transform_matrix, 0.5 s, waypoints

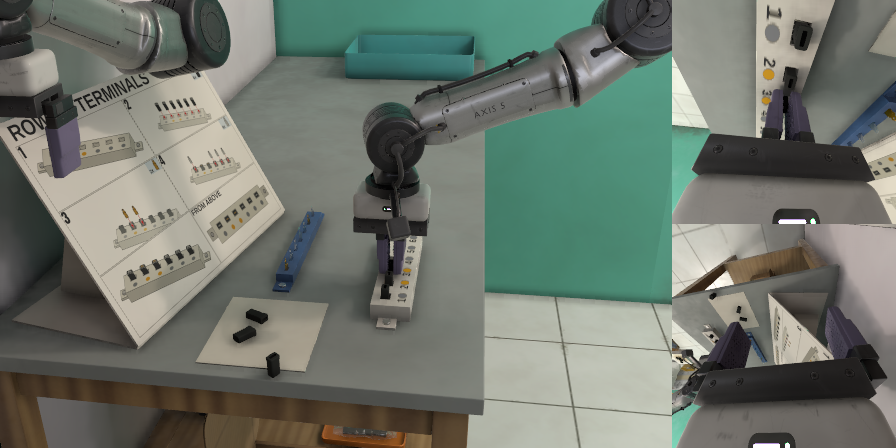R 507 -246 265, 0 0 -100, 0 -100 0, 94. L 246 100 38, 0 0 -100, -1 -100 0, 8. Camera 1155 193 519, -89 -16 -42, -17 99 -2
right matrix: 1.000 0.000 0.000 0.507 0.000 -1.000 0.000 -0.246 0.000 0.000 -1.000 0.265; gripper: 0.094
left matrix: 1.000 -0.006 0.001 0.246 -0.006 -1.000 0.000 0.100 0.001 0.000 -1.000 0.038; gripper: 0.008

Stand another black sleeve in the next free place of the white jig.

left matrix: 1.000 -0.005 0.002 0.246 -0.005 -1.000 0.000 0.100 0.002 0.000 -1.000 0.038; gripper: 0.022
